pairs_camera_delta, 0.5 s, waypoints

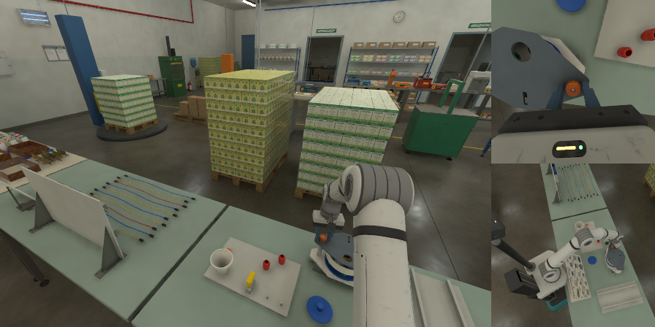R 322 306 861, 0 88 48, -98 -9 17, 36. Base. Camera 838, 0 -88 -48

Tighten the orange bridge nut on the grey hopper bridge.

position x=+0 y=+0 z=+0 rotation rx=+0.0 ry=-55.0 rz=-29.7 | base forward=+0 left=+0 turn_left=+0.0
